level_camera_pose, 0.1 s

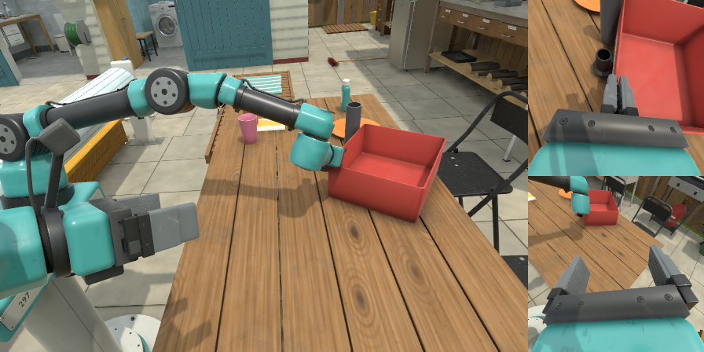R -135 233 279, 75 29 60, 66 -33 -67, 94. L 170 484 806, 49 49 72, 82 1 -57, 4. Camera 610, -5 56 83, 100 8 0
R466558320575529560566467433094 L543621451549549572582501443004

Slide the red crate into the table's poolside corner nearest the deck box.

L541621451545549575585502448000
